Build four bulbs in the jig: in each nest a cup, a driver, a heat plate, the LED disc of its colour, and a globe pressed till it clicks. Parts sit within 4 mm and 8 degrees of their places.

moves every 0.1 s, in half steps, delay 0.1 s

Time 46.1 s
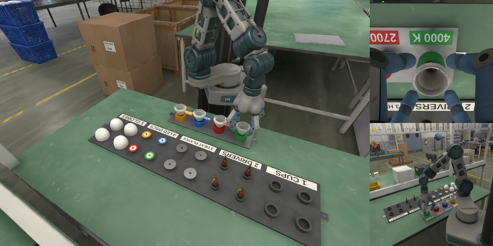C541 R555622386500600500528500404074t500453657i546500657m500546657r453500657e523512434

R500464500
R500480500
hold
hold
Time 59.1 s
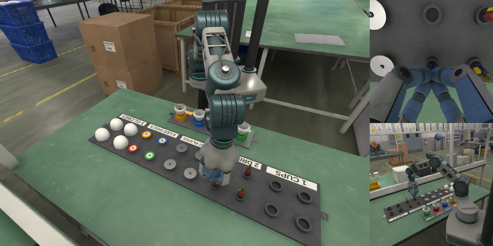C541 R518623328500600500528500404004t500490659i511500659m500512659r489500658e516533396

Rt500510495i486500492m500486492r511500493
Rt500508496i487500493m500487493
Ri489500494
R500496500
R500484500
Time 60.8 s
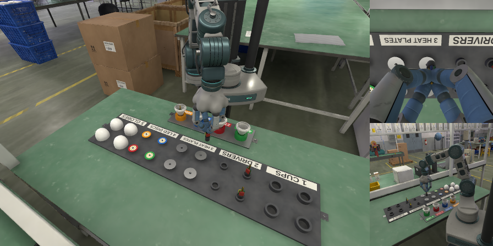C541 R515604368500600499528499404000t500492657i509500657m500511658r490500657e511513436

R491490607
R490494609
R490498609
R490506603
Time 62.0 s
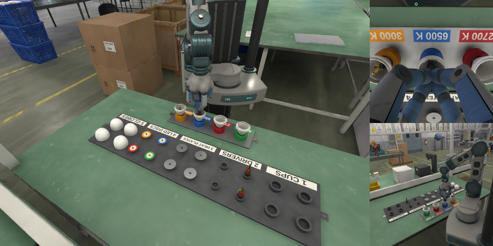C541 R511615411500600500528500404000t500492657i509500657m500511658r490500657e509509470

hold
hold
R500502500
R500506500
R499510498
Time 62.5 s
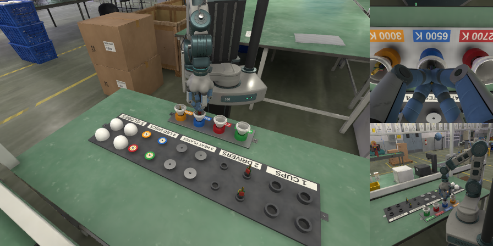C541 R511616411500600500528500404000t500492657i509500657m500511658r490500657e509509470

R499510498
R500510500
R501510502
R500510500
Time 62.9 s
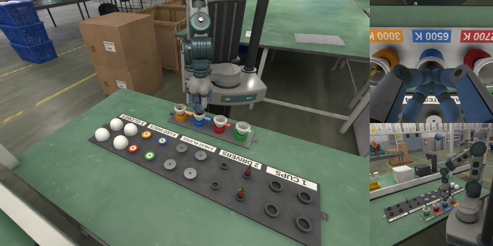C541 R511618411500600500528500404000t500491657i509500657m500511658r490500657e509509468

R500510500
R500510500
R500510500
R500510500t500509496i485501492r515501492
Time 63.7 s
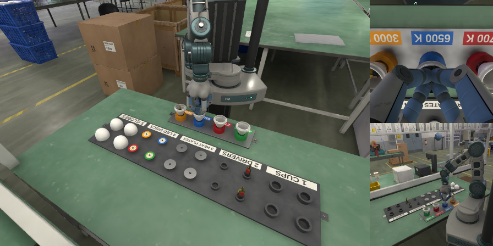C541 R511621411500600500528500404001t500491658i509500658m500511658r490500657e510509466

hold
hold
hold
Rt500507497i489501494m500487493r511501494
R500498500t500502499i496500498m500495498r504500498
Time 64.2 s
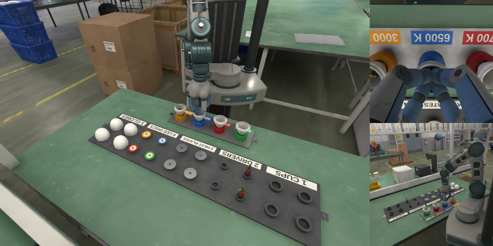C541 R511621411500600500528500404001t500491658i509500658m500511658r490500657e510509466

R500494500t500499500i501500500m500501500r499500500
R500488500t500497500i503500500m500503500r497500500
R500476500t500495499i505500499m500505499r495500499
R504466495t500486499i513500499m500513499r487500499
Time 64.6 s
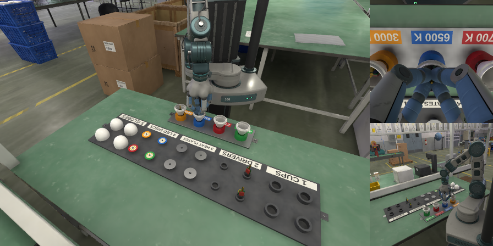C541 R511619411500600500528500404006t500489658i512500658m500514658r487500658e510509468

R513462473t500489500i511500500m500509500r491500500
R527464449i507500500
R538474423t500499500m500501500
R547484407
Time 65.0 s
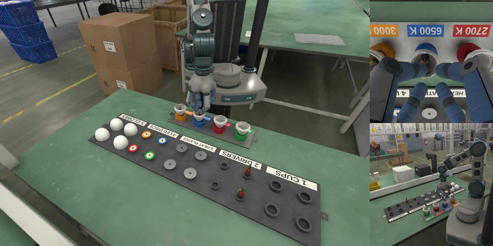C541 R513612406500600500528500404026t500477658i522500658m500523658r478500657e510509467

R551492399
R552496398
R552498398
R552500398
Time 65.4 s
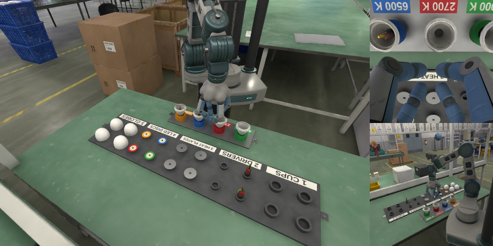C541 R525610382500600501528501404026t500478657i523500657m500523658r478500657e514512442

R551502399e526528410
R551504399e528532413
R552506401
R552510401
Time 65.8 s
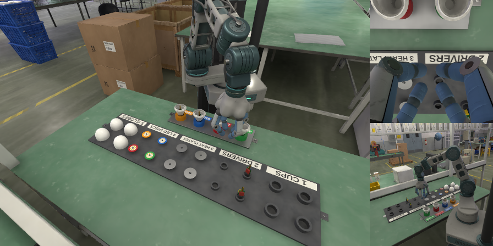C541 R535610363500600501528501404026t500478657i523500657m500523658r478500657e518516427

R550516402
R545520408
R534526434
R521530460
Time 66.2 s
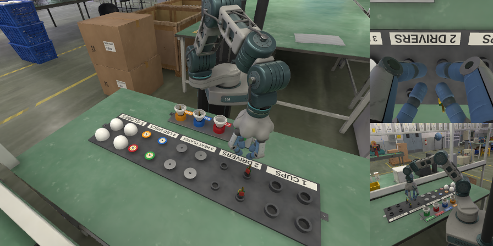C541 R547614341500600501528501404026t500478657i523500657m500523658r478500657e528525404

R507520483
hold
hold
hold
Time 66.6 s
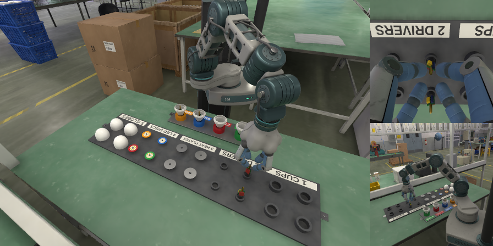C541 R548618337500600500528500404026t500478657i523500657m500523658r478500657e529527402

hold
R500514500t500505500i495500500m500495500r504500500
R498526501
R498530501t500505500i495500500m500495500r505500500
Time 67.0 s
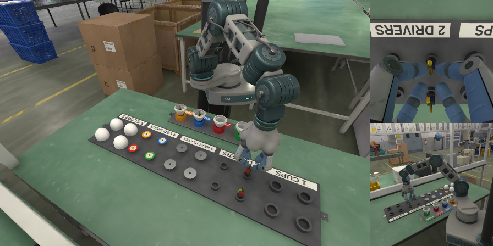C541 R548618337500600500528500404024t500479657i522500657m500522658r478500657e529527402

R500524503t500505500i495500500m500495500r505500500
R501514502t500505500i495500500m500495500r505500500
R500504500t500505500i495500500m500495500r505500500
Rt500505500i495500500m500494500r505500500
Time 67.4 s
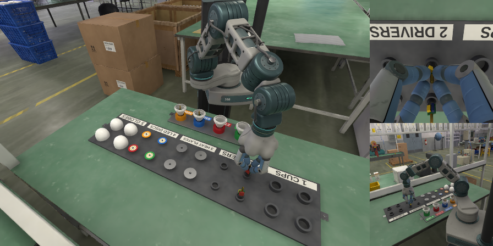C541 R548624338500600500528500404011t500486658i515500658m500515658r484500657e529529401

Rt500505500i495500500m500494500r505500500
Rt500506500i494500500m500494500r505500500
Rt500501499i494500499m500499499r506500499
Rt500503498i497500498m500495497r503500498
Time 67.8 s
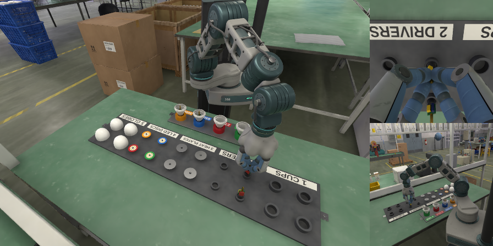C541 R548623338500600500528500404003t500490659i511500658m500511659r488500658e529529401

Rt500507496i491500495m500489494r508500495
Rt500511494i486500491m500484491r513500492
Rt500512494i483500490m500482490r516500491
hold
Ri484500491
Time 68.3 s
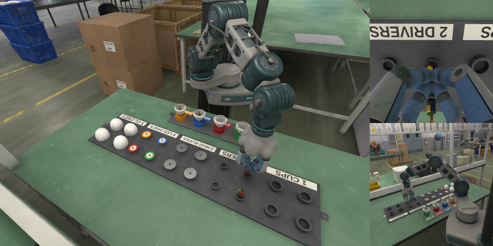C541 R548624338500600500528500404000t500491658i510500658m500510658r490500657e529529401

R500496500
R500484500
R500466503
R498448514e492482526
R493438532e486474542
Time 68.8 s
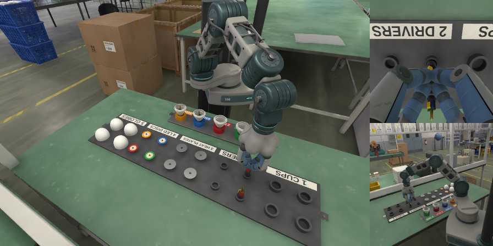C541 R548619338500600500528500404000t500491658i510500658m500510658r490500657e528526404

R484442561e478466562
R479454587
R474464600
R473472606
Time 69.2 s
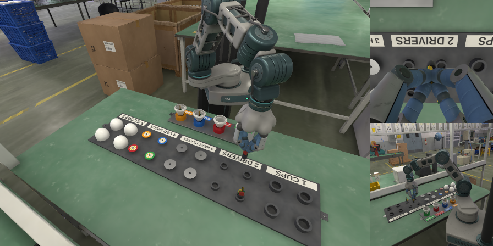C541 R545608350500600499528499404000t500491658i510500658m500510658r490500657e524520415

R473478606
R472482609
R472486609
R474490608
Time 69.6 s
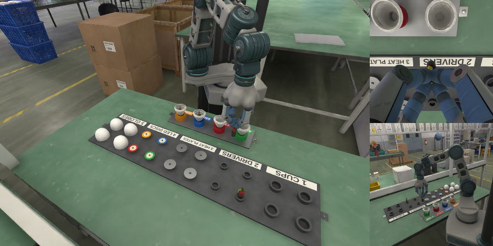C541 R539603372500600499528499404000t500491658i510500658m500510658r490500657e517512437

R474500605
R477512595
R484534566
R491552536
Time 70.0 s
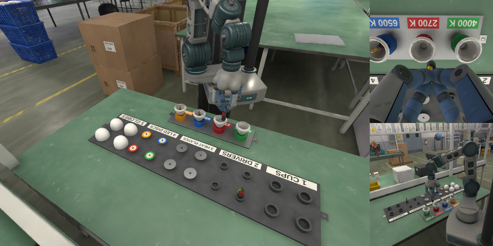C541 R533604396500600499528499404000t500491658i510500658m500510658r490500657e511509459

R498558514
R498548504
R498528501
hold
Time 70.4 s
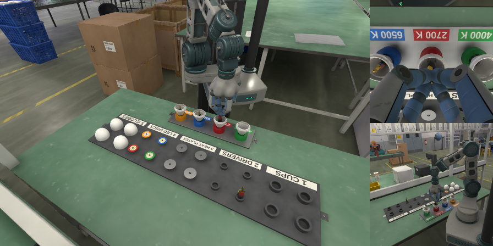C541 R533615399500600500528500404000t500491658i510500658m500510658r490500657e512509455

hold
hold
R502502499
R502506499
R502508499
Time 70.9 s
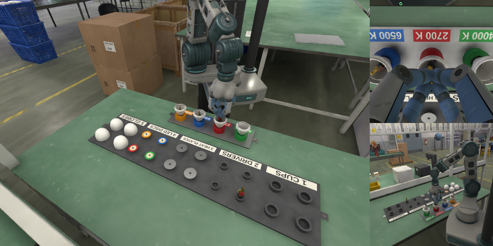C541 R533615399500600500528500404000t500491658i510500658m500510658r490500657e512509455

R500510500
R500510500
R500510500e506506498
R500508500
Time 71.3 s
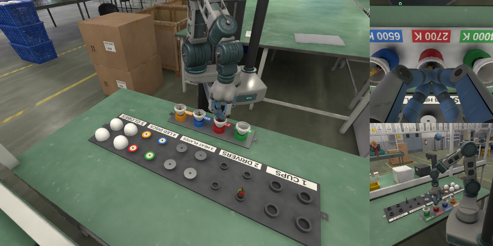C541 R533617399500600500528500404000t500491658i510500658m500510658r490500657e513510453

R500508500
R499510498
R500510500
R500508500
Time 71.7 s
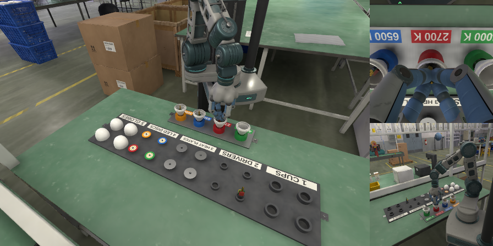C541 R533619399500600500528500404000t500491658i510500658m500510658r490500657e514510453

R500510500
R500508500
hold
R500500500
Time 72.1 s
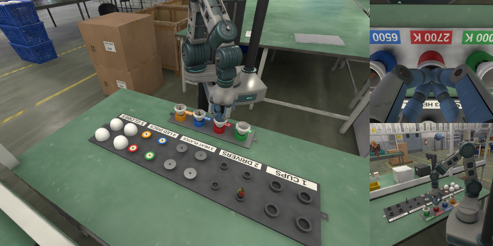C541 R533621399500600500528500404000t500491658i510500658m500510658r490500657e514511451

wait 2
R500498500t500506497i492500495m500491495r507500496
R500496500t500501500i501500500m500501500r501500500
R500494500t500498500i502500500m500502500r498500500
R500488500t500496500i504500500m500504500r496500500
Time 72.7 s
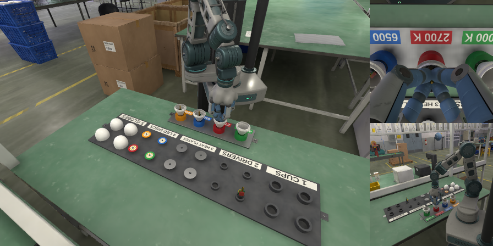C541 R533621399500600500528500404003t500490658i511500658m500512659r489500658e514511452

R500476500t500489499i509500499m500509499r490500499
R501466494t500487499i511500499m500511499r488500499
R502464472t500491500i508500500m500508500r492500500
R503464443t500497500m500503500
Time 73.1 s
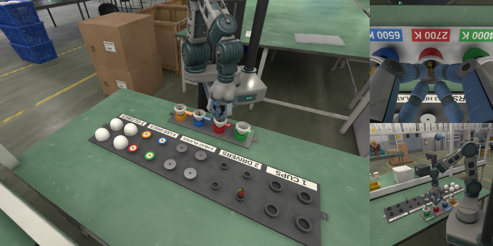C541 R533615398500600500528500404024t500479657i520500657m500521658r479500657e513510454

R505474418
R506484399
R507492389
R507496387
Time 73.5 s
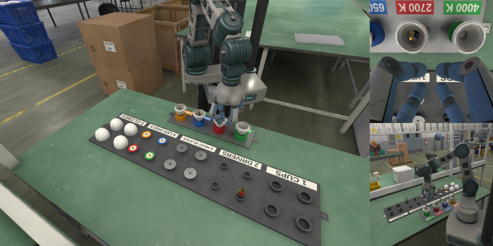C541 R534610379500600500528500404027t500477657i522500658m500523658r477500657e515511443

R505498388
R507500389e518538408
R508504388
R507506389
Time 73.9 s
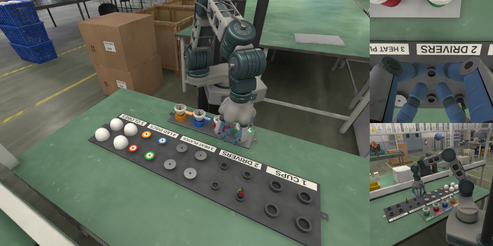C541 R535610355500600501528501404027t500477657i522500658m500523658r477500657e519517423

R507508387
R507510389
R506514392
R506520399
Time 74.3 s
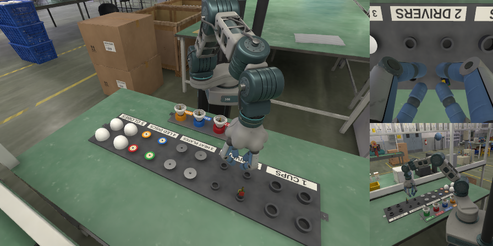C541 R537612332500600501528501404026t500477657i522500658m500523658r477500657e523526402

R506528427
R504530458
R502520482
hold
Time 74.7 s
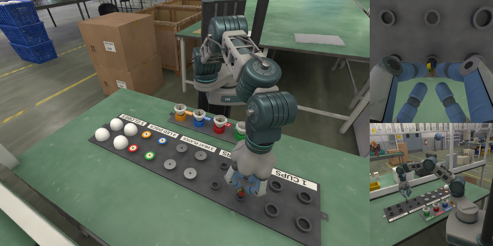C541 R538617318500600501528501404026t500477657i522500658m500523658r477500657e527536387

hold
hold
hold
R497514500t500505500i495500500m500494500r505500500
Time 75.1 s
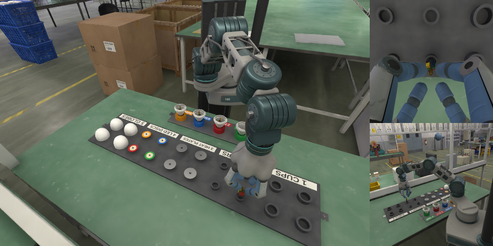C541 R537618318500600500528500404026t500477657i522500658m500523658r477500657e527536387

R497526500
R497530500t500505500i495500500m500494500r505500500
R500524500t500505500i494500500m500494500r505500500
R501514502t500505500i495500500m500494500r505500500
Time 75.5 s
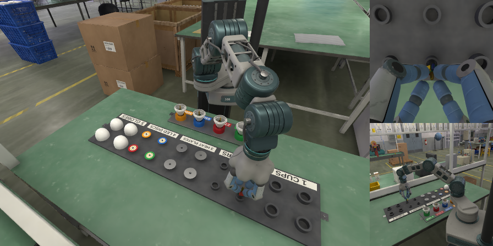C541 R537622318500600500528500404015t500483658i517500658m500517658r482500657e527537387

Rt500505500i494500500m500494500r505500500
Rt500505500i494500500m500494500r505500500
Rt500505500i494500500m500494500r505500500
Rt500502500i493500499m500498499r506500500
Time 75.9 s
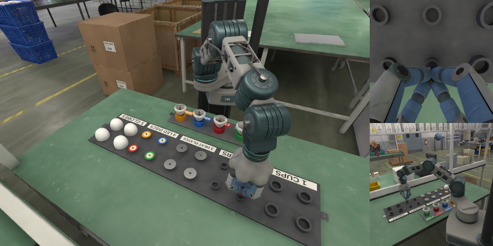C541 R537624318500600500528500404004t500488658i512500658m500511659r487500658e527538386

Rt500500499i499500499r507500499
Rt500505497i493500496m500492496r505500497
Rt500509496i487500493m500485493r510500494
Rt500509496i486500492m500485493r511500493
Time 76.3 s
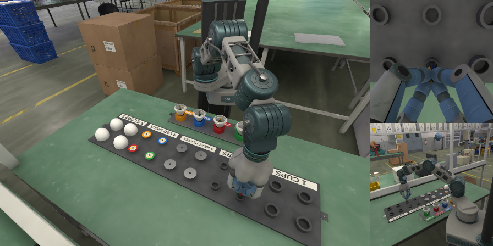C541 R537624318500600500528500404002t500489658i511500659m500510658r490500659e527538386

hold
hold
R500484500i487500493e498500504
R500466503e497494510
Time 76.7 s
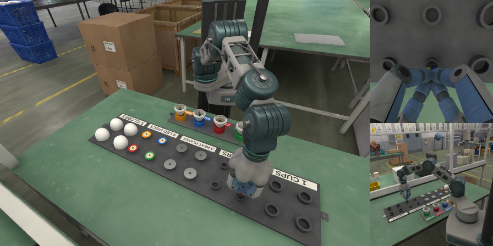C541 R537623318500600500528500404001t500490658i510500658m500509659r490500658e527538386

R502450513
R505442528
R514444554
R521454581
